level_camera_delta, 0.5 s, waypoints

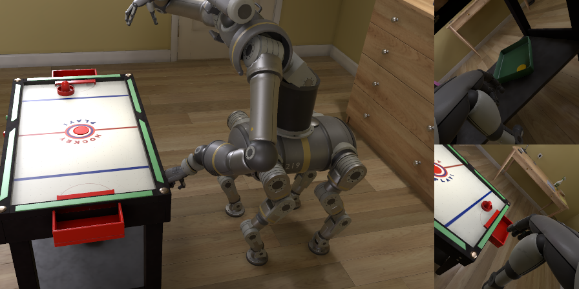R -226 587 1688, 0 100 0, -96 0 -28, 81, tips 13 -10 103, 18 89 104, 3 90 105, -11 90 102, -24 88 86. L -83 1081 1354, -11 99 8, 99 10 11, 40, tips 13 -4 97, 12 -75 97, 6 -37 62, -8 -34 56, -18 -33 50. Camera 1533, 5 54 84, 100 -8 0

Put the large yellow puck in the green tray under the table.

done
